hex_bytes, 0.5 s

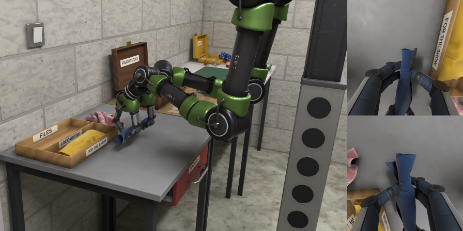R -99 517 1370, -3 100 1, 92 3 -39, 12, tips 0 -17 146, 12 12 148, -12 10 148. L -148 507 1247, -3 100 1, -92 -4 38, 8, tips 0 14 145, 12 -11 147, -12 -13 146. Base. Camera 1381, 2 33 94, 100 -5 0

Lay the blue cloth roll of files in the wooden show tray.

800800800800800800FFF800800800800800800800800800800800800800800800FFF80080080080080080080080080082289F800
